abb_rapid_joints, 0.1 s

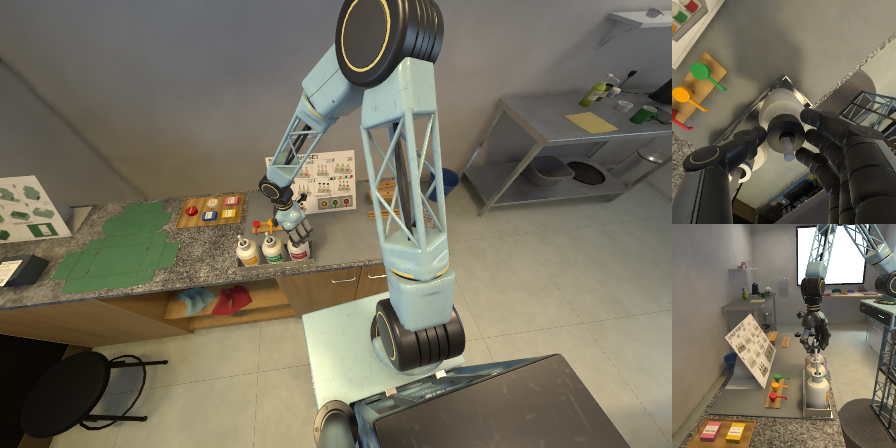R joints 2 34 33 124 -34 35 -160, 525 219 183, -5 -4 -100, -81 -58 6, 51, tips 0 -35 176, 30 29 177, 0 39 179, -30 28 177. Torso joints 659. Base. Camera 10 185 940, 56 -15 -81, -26 -97 0
MoveAbsJ [2.1,34.0,33.3,123.7,-33.6,35.2,-159.5], vmax, fine, tool0;
g_MoveTo 51.3;
Set_thumb [0.0,-35.5,176.0];
Set_index [30.3,29.0,177.0];
Set_middle [0.0,39.1,178.9];
Set_ring [-30.3,28.3,177.1];
Set_torso [658.9];
Set_base [0.0,0.0,0.0];

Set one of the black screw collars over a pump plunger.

MoveAbsJ [6.1,35.0,37.7,125.2,-40.0,34.1,-160.7], vmax, fine, tool0;
g_MoveTo 62.5;
Set_thumb [0.0,-42.2,176.0];
Set_index [30.3,38.2,178.0];
Set_middle [0.0,43.8,177.9];
Set_ring [-30.3,38.0,178.1];
Set_base [0.2,0.1,0.0];
